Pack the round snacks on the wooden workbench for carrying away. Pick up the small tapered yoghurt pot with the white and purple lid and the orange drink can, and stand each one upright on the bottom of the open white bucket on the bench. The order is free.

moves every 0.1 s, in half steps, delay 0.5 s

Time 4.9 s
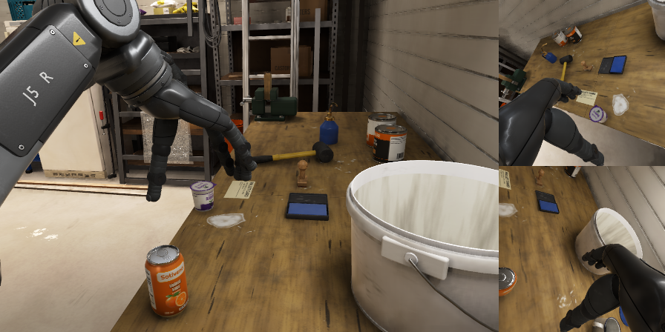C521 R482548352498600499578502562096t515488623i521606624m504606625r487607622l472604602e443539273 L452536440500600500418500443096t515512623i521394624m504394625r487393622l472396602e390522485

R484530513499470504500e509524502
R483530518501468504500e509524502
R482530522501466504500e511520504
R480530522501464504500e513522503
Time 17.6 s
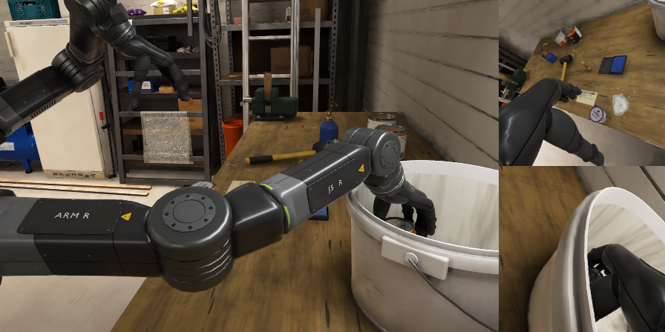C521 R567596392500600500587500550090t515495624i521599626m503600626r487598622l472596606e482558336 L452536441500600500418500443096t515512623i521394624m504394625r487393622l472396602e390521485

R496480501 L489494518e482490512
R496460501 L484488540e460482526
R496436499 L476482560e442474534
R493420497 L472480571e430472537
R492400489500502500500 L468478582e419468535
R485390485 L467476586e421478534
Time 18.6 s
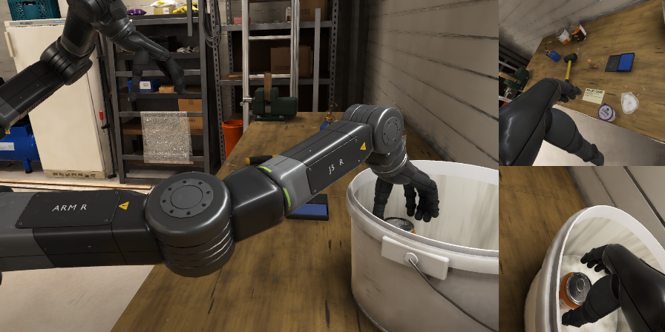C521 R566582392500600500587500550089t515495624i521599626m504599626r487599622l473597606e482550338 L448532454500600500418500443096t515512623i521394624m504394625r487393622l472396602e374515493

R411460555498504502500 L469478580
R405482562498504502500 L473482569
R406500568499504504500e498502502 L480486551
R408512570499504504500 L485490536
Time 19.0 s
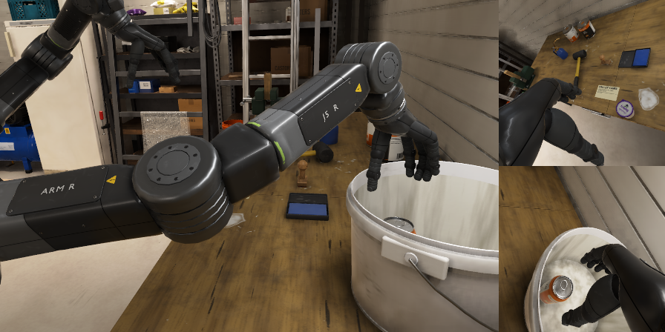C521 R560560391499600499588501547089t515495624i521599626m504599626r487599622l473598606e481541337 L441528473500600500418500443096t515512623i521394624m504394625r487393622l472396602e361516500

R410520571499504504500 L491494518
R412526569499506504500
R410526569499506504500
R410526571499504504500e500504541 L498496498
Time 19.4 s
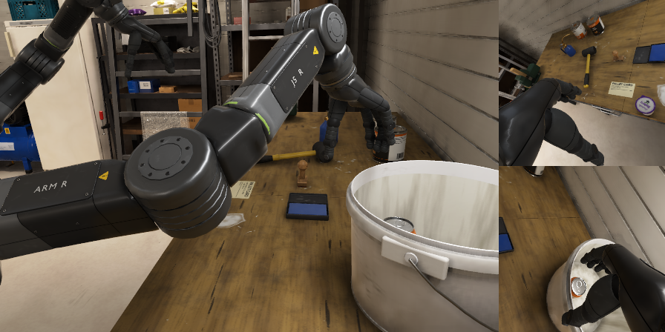C521 R544553401498600498589503545089t515495624i521599626m504599626r487599622l473598606e481541335 L436524487500600500418500443096t515512623i521394624m504394625r487393622l472396602e356518503

R414526571499504504500e498498551
R414528569499506504500
R412528571499506504500
R416534570499504504500
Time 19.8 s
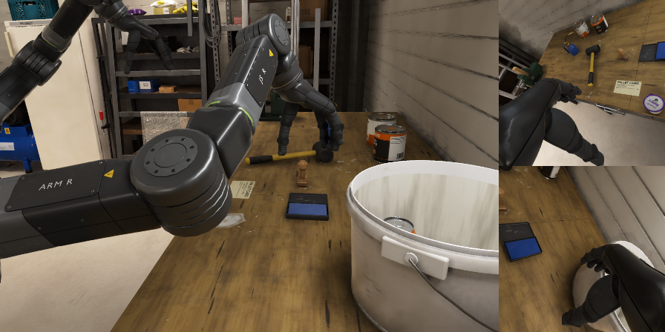C521 R523558417495600498591505541089t515495624i521599626m504599626r487599622l473598606e481542341 L435523493500600500418500443096t515512623i521394624m504394625r487393622l472396602e354518504

R419534572498504502500
R419536572498506502500e484508571
R421536571500506502500e480506571
R421538571501504504500e475510577
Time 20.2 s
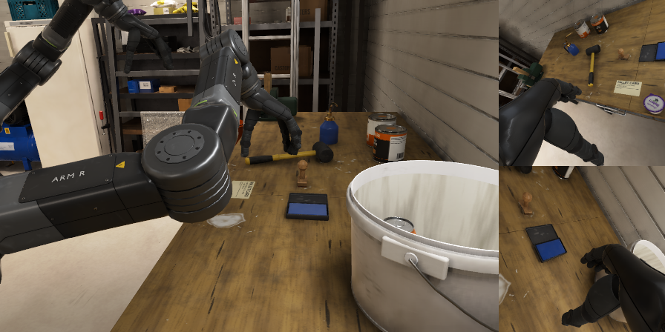C521 R504564432493600497592508537089t515495624i521599626m504599626r487599622l473598606e480543352 L434523493500600500418500443096t515512623i521394624m504394625r487393622l472396602e354518504

R425542572499504504500e470500572
R431546571e466496572
R440546565500504502500e466506564
R451548559e466518562
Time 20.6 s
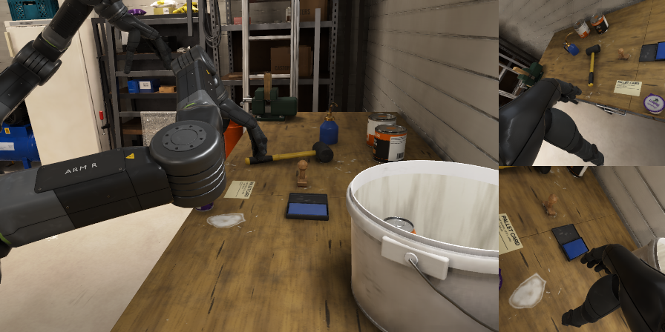C521 R487572448490599496594510534089t515495624i521599626m504599626r487599622l473598606e477545367 L434523493500600500418500443096t515512623i521394624m504394625r487393622l472396602e354519504

R465542548
R478532533500502500500
R487518515
hold
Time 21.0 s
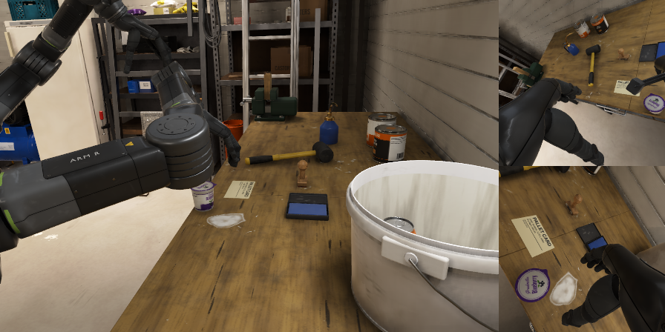C521 R474580462488599496594512531089t515495624i521599626m504599626r487599622l473598606e472545379 L434523493500600500418500443096t515512623i521394624m504394625r487393622l472396602e354518504

hold
hold
hold
R500498498
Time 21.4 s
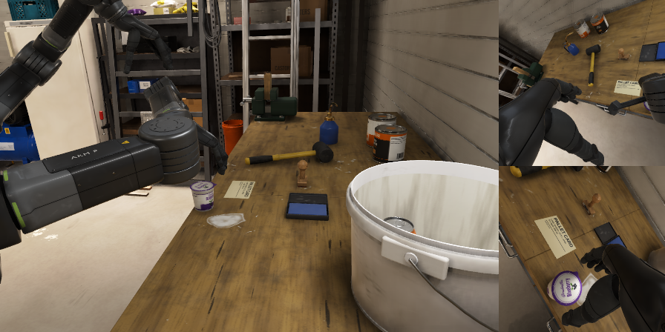C521 R465590473487599495595514529089t515495624i521599626m504599626r487599622l473598606e465549390 L434523493500600500418500443096t515512623i521394624m504394625r487393622l472396602e354518504

R502498498
R503500495 L499496494
hold
hold
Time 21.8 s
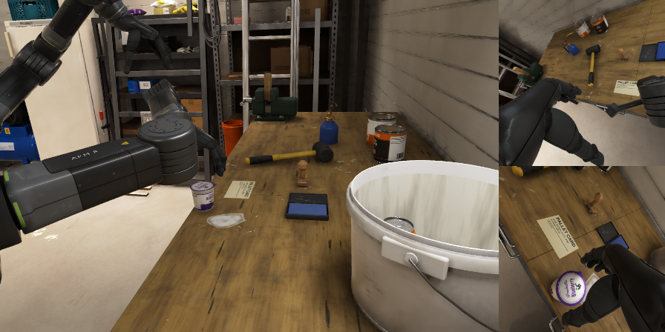C521 R465591473487599496595513529089t515495624i521599626m504599626r487599622l473598606e465549390 L434523493500600500418500443096t515512623i521394624m504394625r487393622l472396602e354518504

hold
hold
R499516496
R499538496502500502500
R499554496
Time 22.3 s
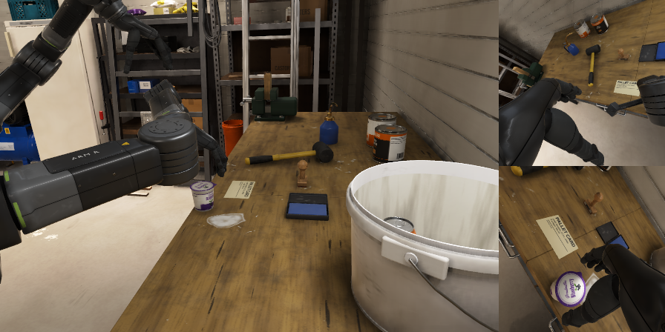C521 R466591473487599496595513529089t515495624i521599626m504599626r487599622l473598606e466549390 L434523492500600500418500443096t515512623i521394624m504394625r487393622l472396602e354518504

R499554496
R499546496500500500500
R499534496
R500516498
hold
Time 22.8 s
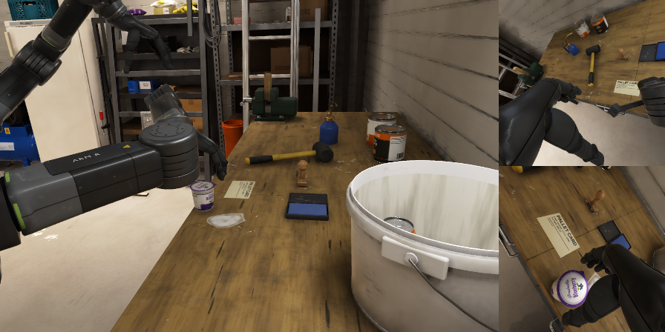C521 R466596473487599496595514529089t515495624i521599626m504599626r487599622l473598606e466553389 L434523493500600500418500443096t515512623i521394624m504394625r487393622l472396602e354518504

hold
hold
hold
Rt500504500i500498500m500498500r500498500l500497501
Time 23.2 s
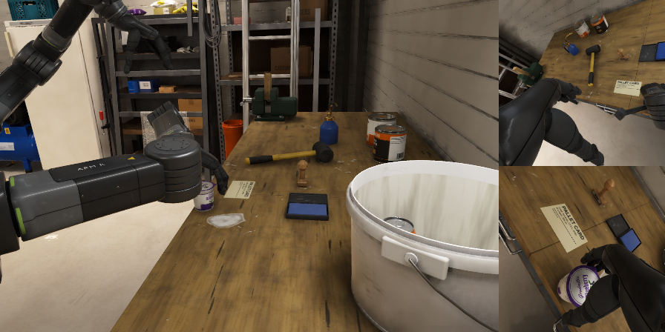C521 R466606473487599496595514529089t515495624i521599626m504599626r487599622l473598606e466558389 L434523493500600500418500443096t515512623i521394624m504394625r487393622l472396602e354518504

Rt500509500i500492500m500492500r500493500l500492503
Rt500512500i500489500m500489500r500489500l500488503
Rt500512500i500489500m500489500r500489500l499488501
Rt500512500i500489500m500488500r500489500l499493499
Rt500511500i500489500m500488500r500488500l499496498
Rt500497500i500489500m500499500r500489500
Rt500506500i499499500m500499499r500498500l500502500
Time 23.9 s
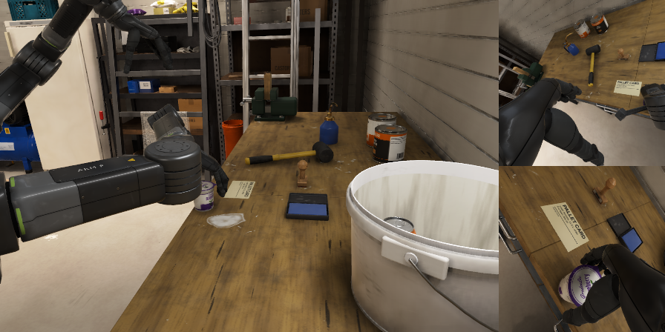C521 R466606473487599496595514529076t515502624i521593626m504594626r487594622l473589609e466558389 L434523493500600500418500443096t515512623i521394624m504394625r487393622l472396602e354518504

Rt501517498i499497499m500497498
Rt502526497i499494499m500495499
R499496496t501521497i500491499m500493499
R503484493t500520497i500487499m500489499r501495499l500498500e502486500
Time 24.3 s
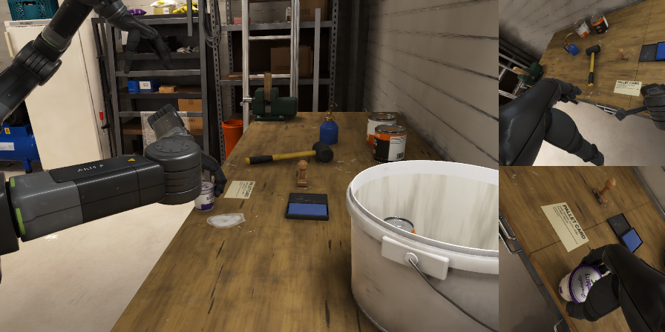C521 R466606473487599496595514529056t515511624i522581626m504583626r487578622l472578609e466558389 L434523493500600500418500443096t515512623i521394624m504394625r487393622l472396602e354518504

R509470486t500519497
R526458468
R543454448500502500500
R554450436
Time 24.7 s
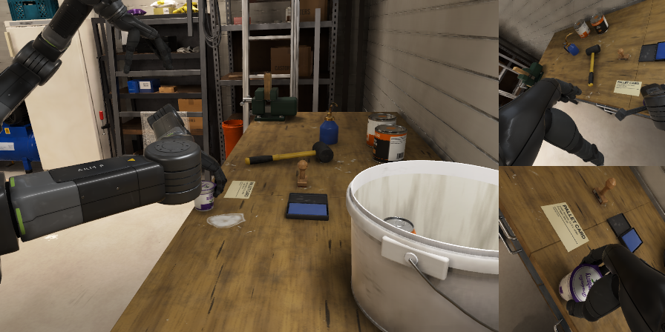C521 R466606473487599496595514529054t516515624i521583626m504585625r487579622l472580609e466558389 L434523492500600500418500443096t515512623i521394624m504394625r487393622l472396602e354518504

R561446430500502500500
R563444428500502500500e530472435
R561444428500504500500e525470434
R561444430500504500500e520476439
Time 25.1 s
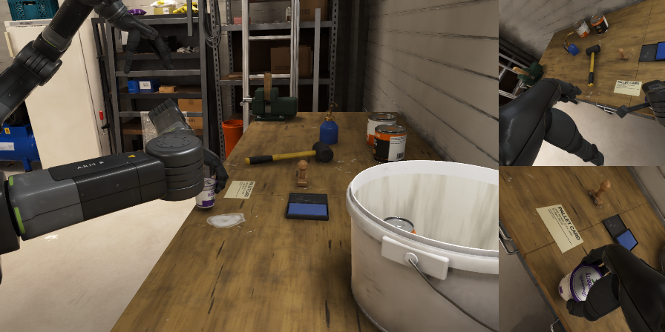C521 R469600468487599496595514529053t516515624i522582626m504584626r487577622l472579609e470554383 L434523493500600500418500443096t515512623i521394624m504394625r487393622l472396602e354518504

R563444428498504500500e516476440
R563446428498504500500e513476442
R563444428500504500500e510478441
R563444430500506500500e507480443
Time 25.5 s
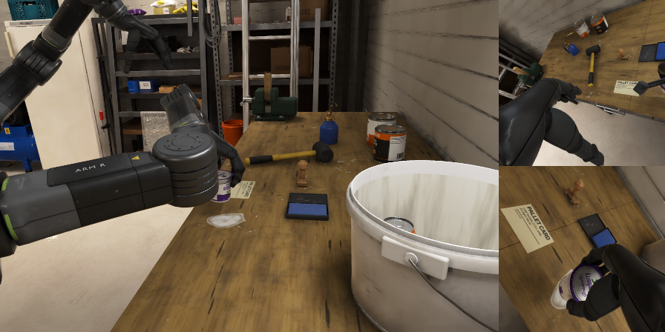C521 R482589454487599497595514527053t516515624i522582626m504584626r487577622l472579609e477549369 L434523492500600500418500443096t515512623i521394624m504394625r487393622l472396602e354518504

R563444430500506500500
R563444430500506500500
R563444430500506498500
R564444432500506498500t499520497m501490498
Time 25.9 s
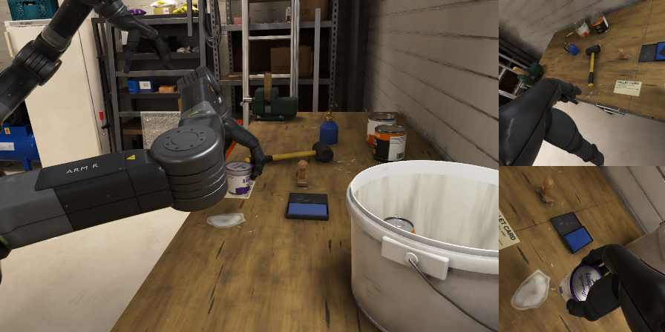C521 R495578440486599497596514524053t516515624i522582626m504584626r487577622l472579609e480544356 L434523492500600500418500443096t515512623i521394624m504394625r487393622l472396602e354518504

R564444432500508500500
R564444432500508500500e494472471
R564446432498508498500
R564446432498508498500
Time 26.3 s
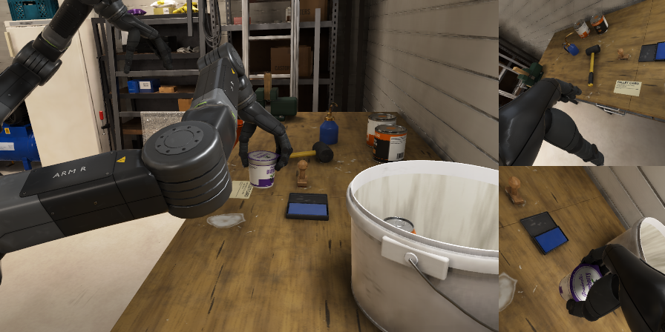C521 R509567425486599498597514520053t516515624i522582626m504584626r487577622l472579609e481540345 L434523492500600500418500443096t515512623i521394624m504394625r487393622l472396602e354518504

R564452432500508500500
R562460434500508500500
R559468437500508498500
R548480447500508498500
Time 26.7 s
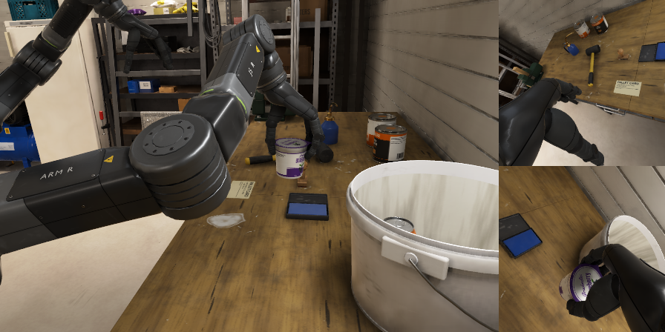C521 R523556411486599498598514515053t515514624i522582626m504584626r487577622l472579609e480535339 L435523492500600500418500443096t515512623i521394624m504394625r487393622l472396602e354518504

R538488457500506498500
R520494478
hold
hold
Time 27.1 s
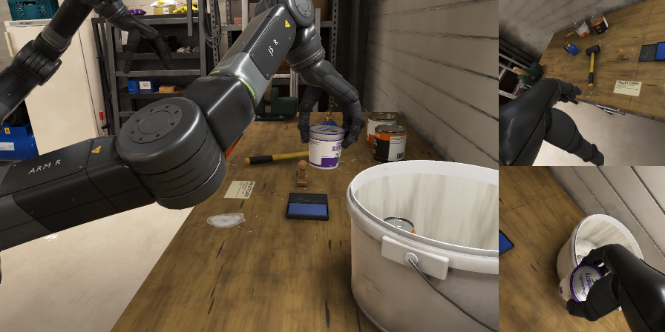C521 R535548398485599498598515510053t515514624i522582626m504584626r487577622l472579609e479532338 L435523492500600500418500443096t515512623i521394624m504394625r487393622l472396602e354518504

hold
hold
hold
hold
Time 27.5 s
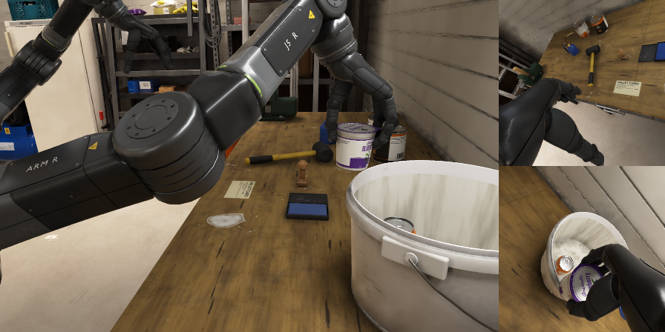C521 R544545390486599499599514506053t515514624i522582626m504584626r487577622l472579609e478531338 L435523492500600500418500443096t515512623i521394624m504394625r487393622l472396602e354518504

R496496501
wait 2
R511498485500502500500
R529504470500504500500
R544518456500506500500
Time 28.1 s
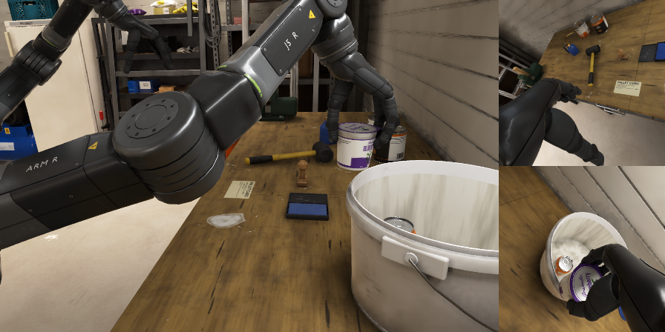C521 R544545390486599499599514506053t515514624i522582626m504584626r487577622l472579609e478531338 L435523492500600500418500443096t515512623i521394624m504394625r487393622l472396602e354518504

R551532449502508500500
R553552448502510500500
R551568451500510498500e507526486
R543582461500510498500
R534588467500510498500
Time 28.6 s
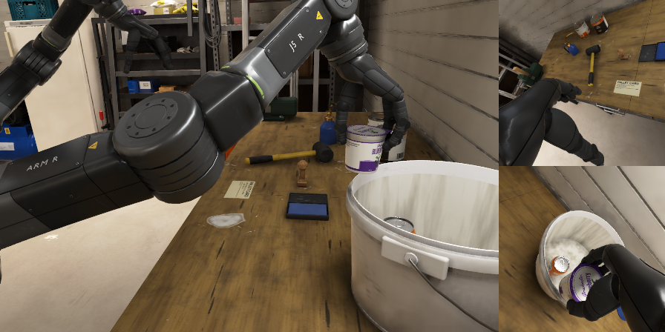C521 R549547385486599499599514504053t515514624i522582626m504584626r487577622l472579609e479531338 L434523492500600500418500443096t515512623i521394624m504394625r487393622l472396602e354518504

R525594474500510498500
R521596481500510500500
R518598486500510500500
R514598489500510498500
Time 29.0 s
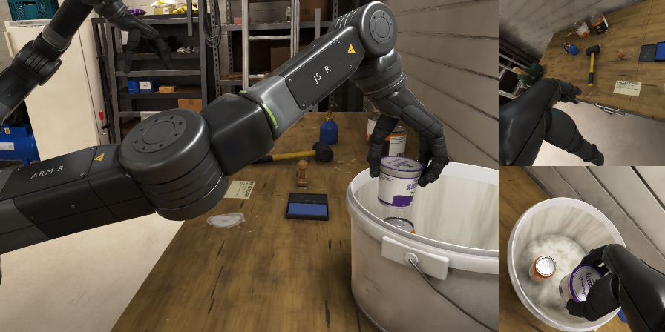C521 R560561375486599501599514497053t515514624i522582626m504584626r487577622l472579609e480537336 L435523492500600500418500443096t515512623i521394624m504394625r487393622l472396602e354518504

R509590492500508498500
R505580495500506500500e500532498
R502562498
R498544498
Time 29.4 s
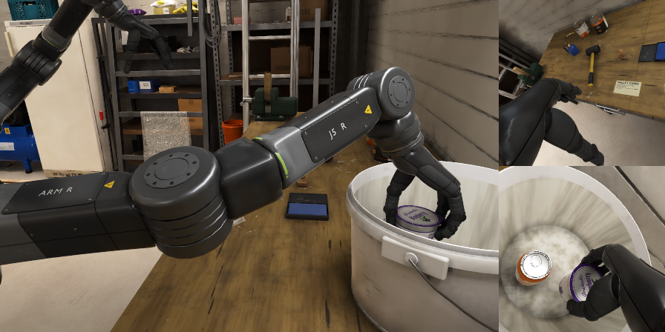C521 R566583370486599502598514490053t515514624i522582626m504584626r487577622l472579609e481547333 L435523492500600500418500443096t515512623i521394624m504394625r487393622l472396602e354518504

R496526501
R496514501
R496506501
hold
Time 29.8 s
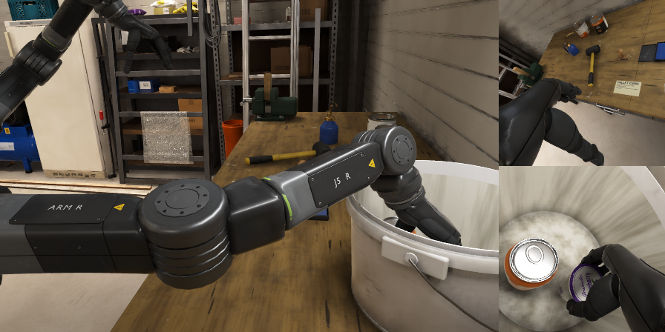C521 R568601369486599502598514485053t515514624i522582626m504584626r487577622l472579609e482555332 L435523492500600500418500443096t515512623i521394624m504394625r487393622l472396602e354519504

R498500500
R498500500500500500500
hold
hold
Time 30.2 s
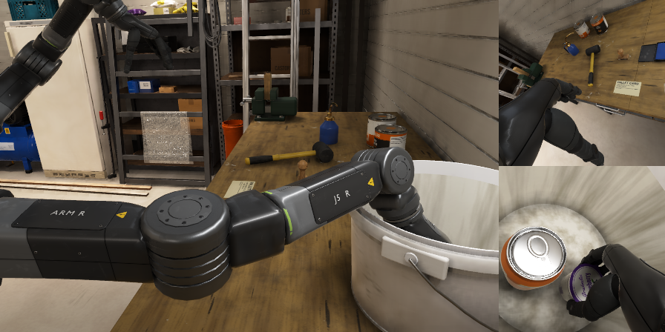C521 R568605369486599502598514485053t515514624i522582626m504584626r487577622l472579609e481557332 L434523492500600500418500443096t515512623i521394624m504394625r487393622l472396602e354518504

Rt499511499i499494499m500495499r500498500
Rt500501500i500501500m500500501r500500501
Rt500499500m500501500r500501500l500501500
Rt500499500i500502500m500502500r500502500l500502500
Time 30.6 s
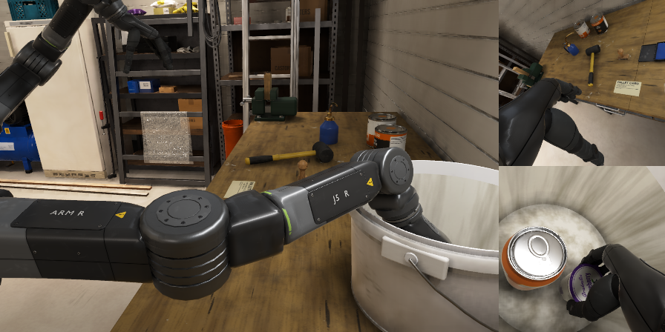C521 R568605369487599502598513485053t515514624i522581626m504583626r487577622l472579609e481557331 L435523492500600500418500443096t515512623i521394624m504394625r487393622l472396602e354518504

R498500500t500499500i500502500m500502500r500503499l500503500
Rt500498500i500503500m500503500r500503500l500504500
Rt500491500i500508500m500508500r500512500l500511499
Rt500485500i500512500m500512500r500516500l500514497
Rt500488500r500514500l500511497
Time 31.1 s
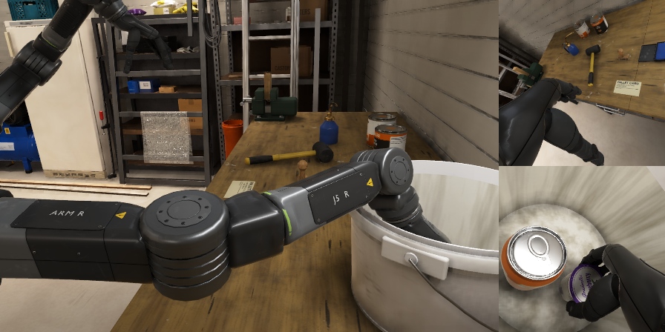C521 R568605369487599502598513485057t515511624i522583626m504585626r487578622l472579609e481557331 L435523492500600500418500443096t515512623i521394624m504394625r487393622l472396602e354518504

Rt500494500i499505500m500503500l500506498
Rl500503499
Rm500499499
R496486501
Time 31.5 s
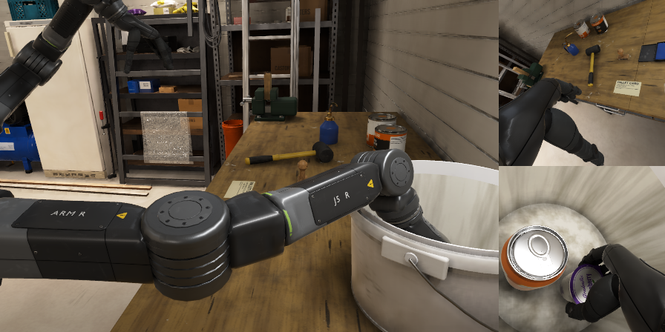C521 R568605369486599502598514485070t515505624i522590626m504591626r487587622l472589609e481557332 L435523492500600500418500443096t515512623i521394624m504394625r487393622l472396602e354518504

R496468501
R496444501
R496424501
R496408501
R494398499
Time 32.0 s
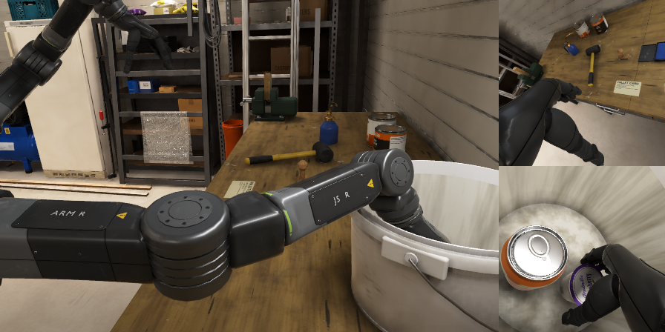C521 R568605369486599502598514485086t515496625i521597626m504597625r487598622l472598606e481557332 L435523492500600500418500443096t515512623i521394624m504394625r487393622l472396602e354518504

R491394498
R487392498e495442524
R479394498e493440516
R469394496
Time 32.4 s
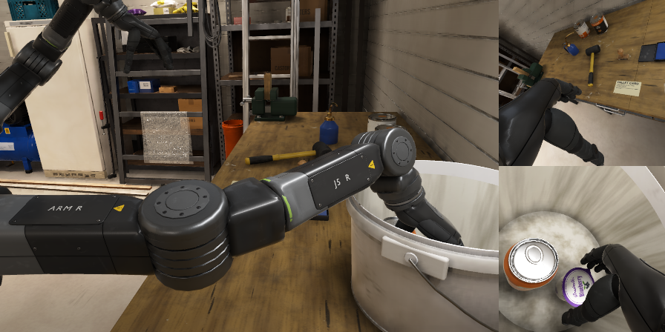C521 R568593369487599502598514485086t515496625i521597626m504597625r487598622l472598606e482551333 L435523492500600500418500443096t515512623i521394624m504394625r487393622l472396602e354518504

R460408494
R453420491
R456440493
R464460493
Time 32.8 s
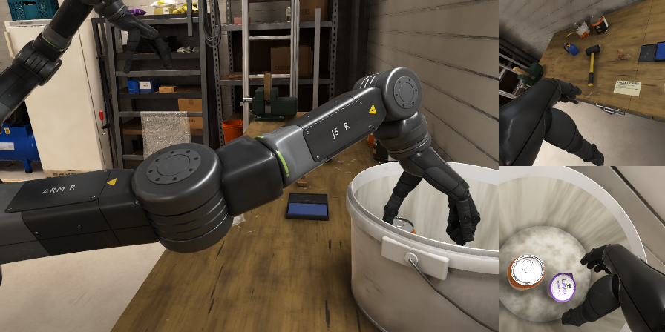C521 R566571369487599502598514485086t515496625i521597626m504597625r487598622l472598606e480539336 L435523492500600500418500443096t515512623i521394624m504394625r487393622l472396602e354518504

R475476497
R487490498
R494494501
hold
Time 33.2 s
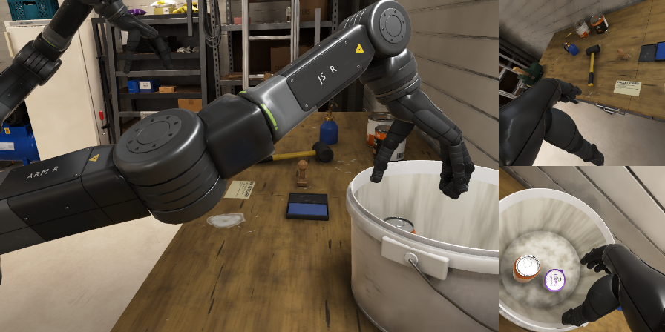C521 R558553368487599502598513485086t515496625i521597626m504597625r487598622l472598606e478533331 L434523492500600500418500443096t515512623i521394624m504394625r487393622l472396602e354518504

hold
hold
hold
hold
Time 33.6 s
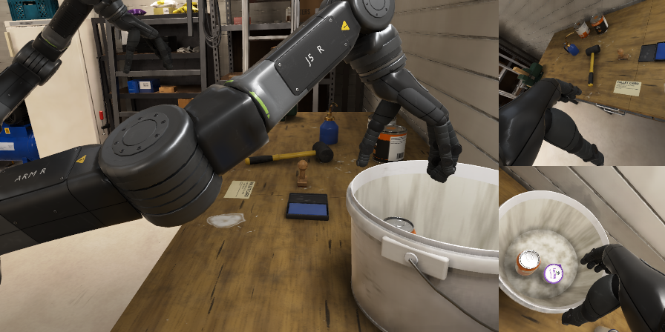C521 R554549367487599502598513485086t515496625i521597626m504597625r487598622l472598606e478533329 L435523492500600500418500443096t515512623i521394624m504394625r487393622l472396602e354518504

hold
hold
hold
hold
